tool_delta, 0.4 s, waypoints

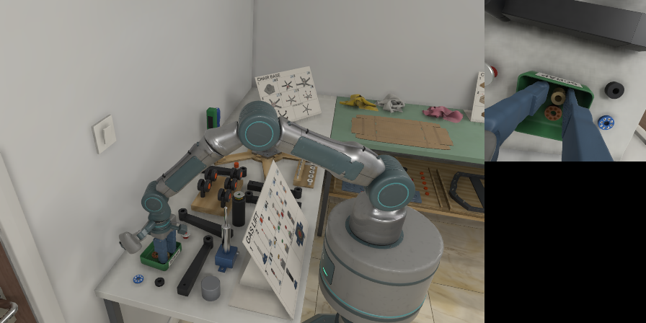R -247 889 855, -1 100 -1, -38 -1 -92, 30. Base. Camera 908, 1 52 86, 100 -1 0

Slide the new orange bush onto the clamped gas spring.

R498501484499500500499 B500499500
